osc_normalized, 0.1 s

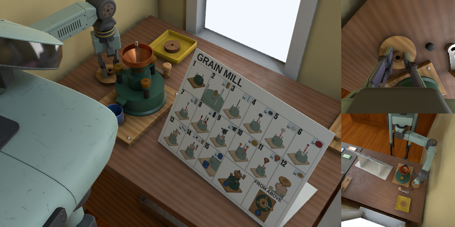R 743 216 30, 0 -1 -100, 69 -73 0, 25. Base. Camera -173 -460 1004, 61 30 -73, 44 -90 -1

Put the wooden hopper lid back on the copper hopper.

[0.003, 0.002, 0.022, 0.000, 0.000, 0.000, 0.67, 0.000, 0.000, 0.000]
